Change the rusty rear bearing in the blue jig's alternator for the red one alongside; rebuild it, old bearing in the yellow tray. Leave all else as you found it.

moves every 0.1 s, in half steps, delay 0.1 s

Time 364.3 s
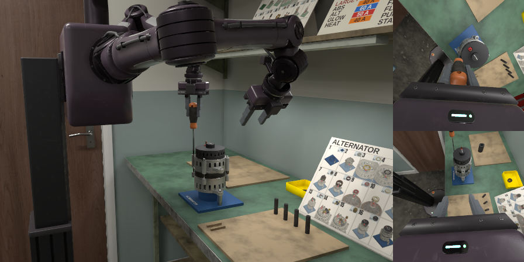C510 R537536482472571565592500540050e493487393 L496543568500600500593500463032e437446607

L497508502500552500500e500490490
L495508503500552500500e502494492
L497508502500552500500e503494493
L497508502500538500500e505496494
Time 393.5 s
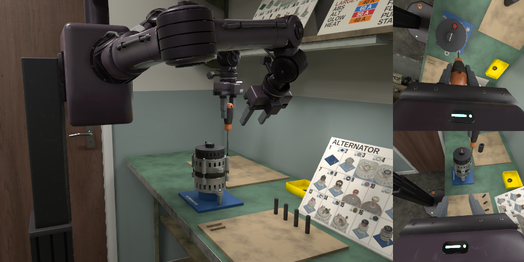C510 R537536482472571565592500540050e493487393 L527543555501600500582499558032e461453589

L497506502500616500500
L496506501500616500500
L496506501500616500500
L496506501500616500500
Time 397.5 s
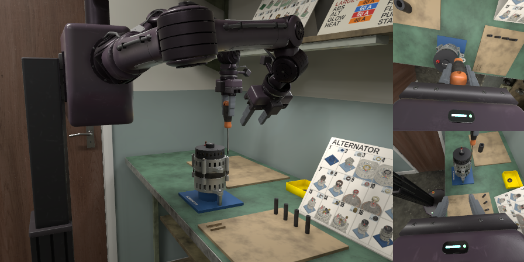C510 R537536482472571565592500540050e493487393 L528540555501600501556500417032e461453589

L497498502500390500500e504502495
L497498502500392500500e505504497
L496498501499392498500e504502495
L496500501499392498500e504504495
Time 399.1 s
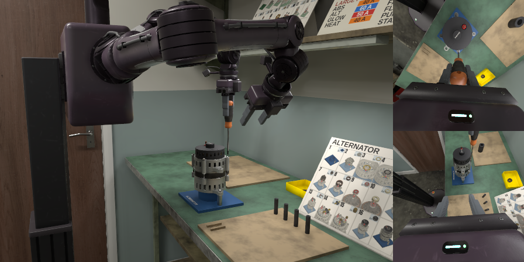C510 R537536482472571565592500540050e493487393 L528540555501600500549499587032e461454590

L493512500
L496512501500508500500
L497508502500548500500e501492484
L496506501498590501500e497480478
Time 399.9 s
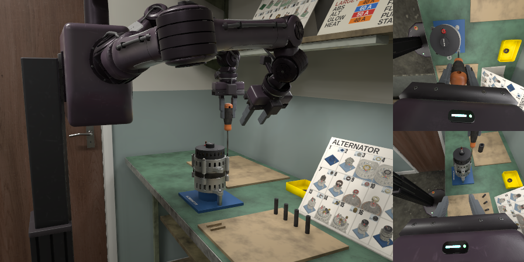C510 R537536482472571565592500540050e493487393 L527543555501600500596499528032e460450586

L496506501500616500500e499484477
L496506501500616500500e501496487
L496506501500616500500e504502492
L497506502500616500500e507504495
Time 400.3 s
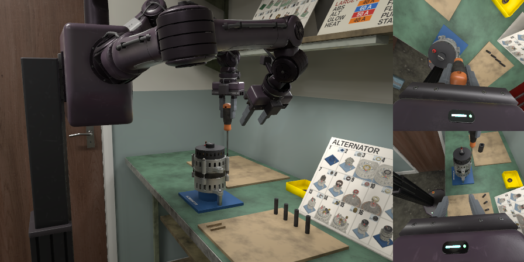C510 R537536482472571565592500540050e493487393 L527543555501600500577500436032e458445582

L497506502500616500500e506506498
L496506501500614500500e507508500
L496506501500614500500e507508500
L496506501500616500500e507504495
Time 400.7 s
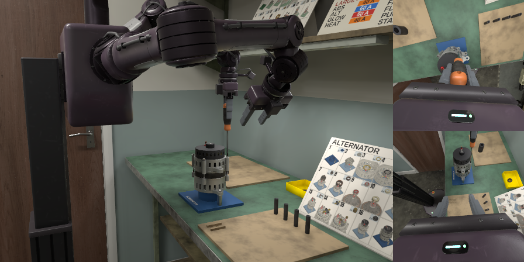C510 R537536482472571565592500540050e493487393 L527543555501600501512500401032e458445582

L497506502500616500500e507504495
L497506502500616500500e506506498
L497506502498616501500e507508500
L496506501500616500500e508506497
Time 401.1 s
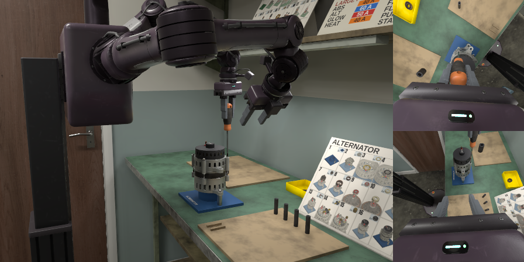C510 R537536482472571565592500540050e493487393 L528543555501600500425501434032e458445582

L496506501500616500500e507504495
L496506501500616500500e507506495
L496506501500616500500
L496506501500608500500
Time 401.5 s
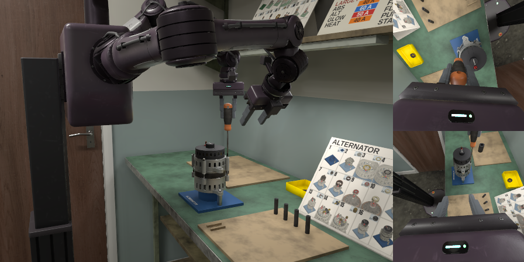C510 R537536482472571565592500540050e493487393 L528543555501600500401501514032e458445581

L496506501500568500500
L496506501501524502500
hold
hold
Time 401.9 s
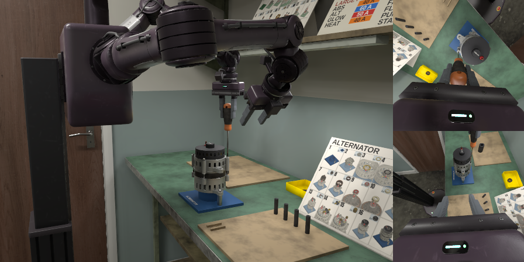C510 R537536482472571565592500540050e493487393 L528543555501600501415500552032e457442578

L496498501498496501500
L494488502500488500500
L496484501500474500500
L496484501500460500500
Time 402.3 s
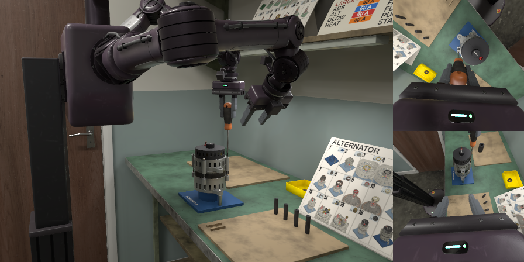C510 R537536482472571565592500540050e493487393 L528542555500600501413500549032e457442578

L496492501499432498500
L496496501499404498500
L497498502500394500500
L498500501500392500500
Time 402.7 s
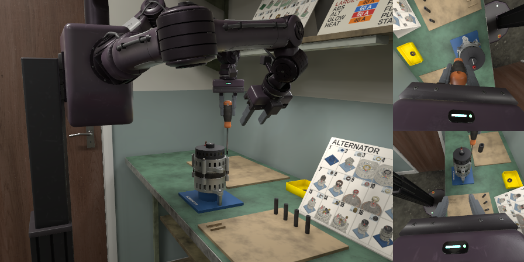C510 R537536482472571565592500540050e493487393 L527540555501600500400501500032e457444582

L498500501499392498500
L496498501499392498500
L494498502500392500500
L496498501500392500500
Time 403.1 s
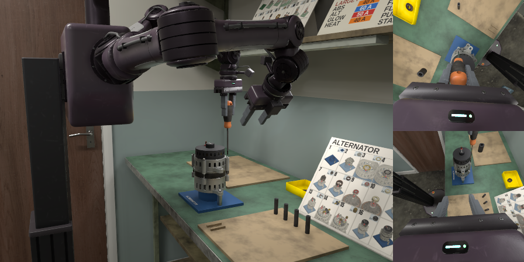C510 R537536482472571565592500540050e493487393 L528540555500600500440500420032e460450587

L496498501500392500500e509516503
L496500501500392500500e506508498
L496498501500392500500e504502495
L496498501499390498500e505502497
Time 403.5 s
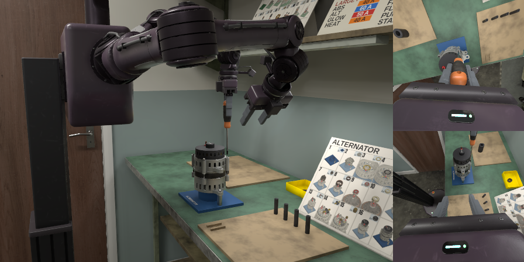C510 R537536482472571565592500540050e493487393 L527540555500600500518500402032e461454589

L497498502501390497500e505502497
L497498502500392500500e505502494
L496500501498392501500e504502492
L496500501500392500500e504500492
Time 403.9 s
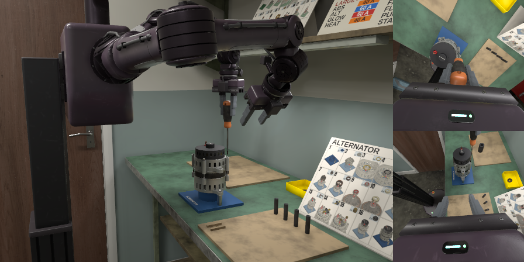C510 R537536482472571565592500540050e493487393 L527540555500600500579500438032e461454590

L496498501500392500500e503500493
L496496501500390500500e505504497
L496498501500390500500e504502495
L497498502499392498500e504502495
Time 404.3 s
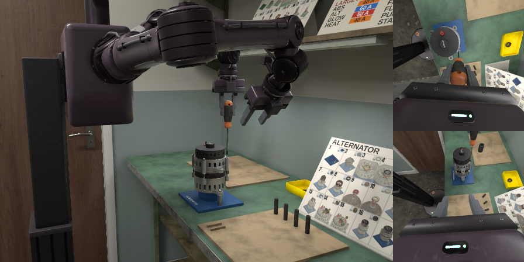C510 R537536482472571565592500540050e493487393 L527540555500600500596500526032e461454589

L496500501500392500500e505504497
L496498501500398500500e507504495
L496498501500436500500
hold
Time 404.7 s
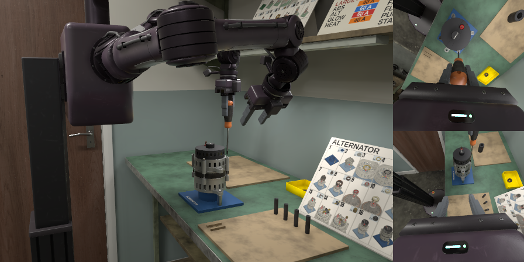C510 R537536482472571565592500540050e493487393 L527540555500600500552499586032e461454589

hold
L497498502499500498500
hold
L496498501500500500500
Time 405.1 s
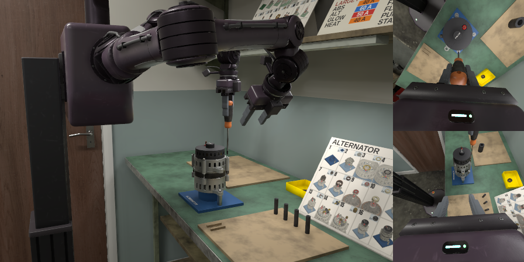C510 R537536482472571565592500540050e493487393 L527540555501600500548500587032e461454590

hold
L497500499
L497506499
L497510502
